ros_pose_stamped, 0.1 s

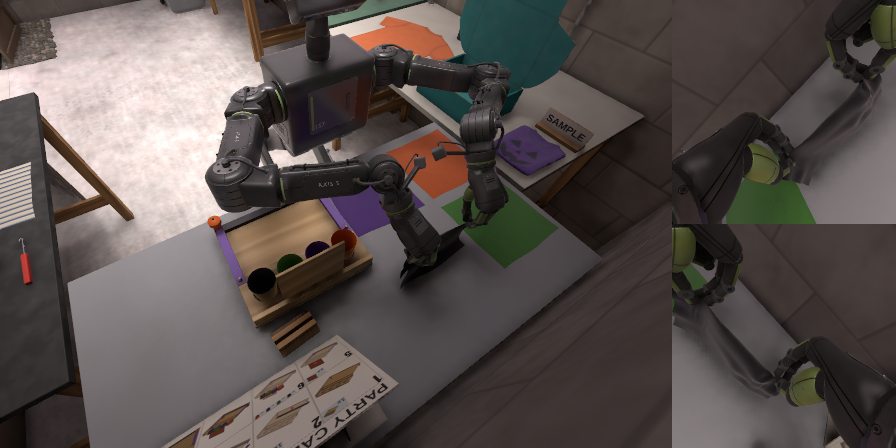R 584 -77 116, 7 0 -100, 97 25 6, 0, tips 17 44 122, 24 57 124, 6 56 124, -10 43 56, -22 42 51. L 581 100 116, 6 0 -100, -97 23 -6, 0, tips 18 -38 123, 23 -56 124, 8 -47 126, -10 -43 56, -22 -41 51. Base. Camera 758 -413 725, -47 31 -83, 53 85 1
right_pose: {position: {x: 0.5836, y: -0.0774, z: 0.1161}, orientation: {x: 0.612, y: 0.790, z: 0.018, w: 0.027}}
right_gripper: {position: 0.0000}
right_thumb: {thumb_x: 0.0166, thumb_y: 0.0440, thumb_z: 0.1218}
right_index: {index_x: 0.0237, index_y: 0.0567, index_z: 0.1243}
right_middle: {middle_x: 0.0063, middle_y: 0.0556, middle_z: 0.1238}
right_ring: {ring_x: -0.0099, ring_y: 0.0430, ring_z: 0.0560}
right_little: {little_x: -0.0217, little_y: 0.0420, little_z: 0.0509}
left_pose: {position: {x: 0.5810, y: 0.1004, z: 0.1158}, orientation: {x: -0.620, y: 0.784, z: -0.020, w: 0.023}}
left_gripper: {position: 0.0000}
left_thumb: {thumb_x: 0.0180, thumb_y: -0.0375, thumb_z: 0.1234}
left_index: {index_x: 0.0229, index_y: -0.0560, index_z: 0.1236}
left_middle: {middle_x: 0.0077, middle_y: -0.0468, middle_z: 0.1257}
left_ring: {ring_x: -0.0099, ring_y: -0.0427, ring_z: 0.0560}
left_little: {little_x: -0.0216, little_y: -0.0415, little_z: 0.0508}
base: {forward: 0.0000, left: 0.0000, turn_left: 0.000}

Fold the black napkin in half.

right_pose: {position: {x: 0.5673, y: -0.0772, z: 0.1019}, orientation: {x: 0.612, y: 0.790, z: 0.028, w: 0.035}}
right_gripper: {position: 0.0005}
right_thumb: {thumb_x: 0.0165, thumb_y: 0.0499, thumb_z: 0.1196}
right_index: {index_x: 0.0221, index_y: 0.0527, index_z: 0.1230}
right_middle: {middle_x: 0.0061, middle_y: 0.0526, middle_z: 0.1225}
right_ring: {ring_x: -0.0101, ring_y: 0.0426, ring_z: 0.0563}
right_little: {little_x: -0.0213, little_y: 0.0414, little_z: 0.0512}
left_pose: {position: {x: 0.5657, y: 0.1014, z: 0.1023}, orientation: {x: -0.620, y: 0.784, z: -0.028, w: 0.036}}
left_thumb: {thumb_x: 0.0167, thumb_y: -0.0468, thumb_z: 0.1201}
left_index: {index_x: 0.0222, index_y: -0.0552, index_z: 0.1229}
left_middle: {middle_x: 0.0056, middle_y: -0.0399, middle_z: 0.1217}
left_ring: {ring_x: -0.0100, ring_y: -0.0424, ring_z: 0.0560}
left_little: {little_x: -0.0212, little_y: -0.0415, little_z: 0.0508}
base: {forward: 0.0000, left: 0.0002, turn_left: 0.000}
